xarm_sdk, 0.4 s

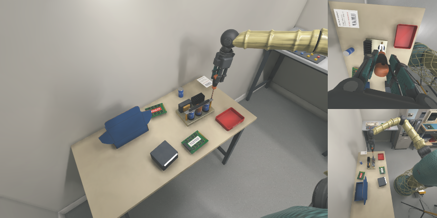R 719 -517 298, 2 12 -99, -94 33 2, 31. Base. Camera 290 169 970, 53 -35 -77, -63 -77 -9
arm.set_servo_cartesian([718.7, -516.6, 298.3, 179.0, 6.7, -109.5])
arm.set_gripper_position(238)
base.move(0.0, 0.0, 0.0)

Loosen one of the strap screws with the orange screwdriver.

arm.set_servo_cartesian([725.3, -513.3, 294.8, 179.0, 5.9, -78.0])
arm.set_gripper_position(173)
base.move(0.1, 0.0, 0.0)
